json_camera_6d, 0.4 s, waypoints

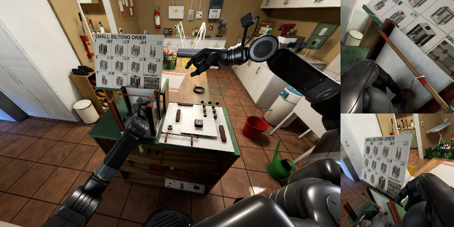R 81 -172 446, -79 53 30, -28 -75 60, 23, tips 15 20 124, 15 74 125, 6 43 74, -10 40 66, -21 39 60. L -129 -46 652, 47 -27 84, 86 34 -37, 3, tips 16 -33 124, 16 -57 126, 6 -45 62, -10 -43 56, -22 -42 51. Base. Head -20 42. Camera 575, 0 -74 -67
{"right": {"position": [0.081, -0.172, 0.446], "rotation": [-0.542, -0.391, -0.744, -0.279, -0.751, 0.599], "gripper": 0.023, "thumb": [0.015, 0.020, 0.124], "index": [0.015, 0.074, 0.125], "middle": [0.006, 0.043, 0.074], "ring": [-0.010, 0.040, 0.066], "little": [-0.021, 0.039, 0.060]}, "left": {"position": [-0.129, -0.046, 0.652], "rotation": [0.186, -0.903, -0.387, 0.865, 0.337, -0.372], "gripper": 0.003, "thumb": [0.016, -0.033, 0.124], "index": [0.016, -0.057, 0.126], "middle": [0.006, -0.045, 0.062], "ring": [-0.010, -0.043, 0.056], "little": [-0.022, -0.042, 0.051]}, "base": [0.000, 0.000, 0.000], "head": [-0.342, 0.737]}

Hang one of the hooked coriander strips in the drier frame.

{"right": {"position": [0.076, -0.134, 0.474], "rotation": [-0.602, 0.063, -0.796, -0.561, -0.743, 0.366], "gripper": 0.023, "thumb": [0.015, 0.020, 0.124], "index": [0.015, 0.074, 0.125], "middle": [0.006, 0.043, 0.074], "ring": [-0.010, 0.040, 0.066], "little": [-0.021, 0.039, 0.060]}, "left": {"position": [-0.130, -0.046, 0.652], "rotation": [0.186, -0.903, -0.388, 0.865, 0.338, -0.372], "gripper": 0.000, "thumb": [0.017, -0.045, 0.121], "index": [0.018, -0.044, 0.121], "middle": [0.006, -0.045, 0.062], "ring": [-0.010, -0.043, 0.056], "little": [-0.022, -0.042, 0.051]}, "base": [0.000, 0.000, 0.000], "head": [-0.340, 0.736]}
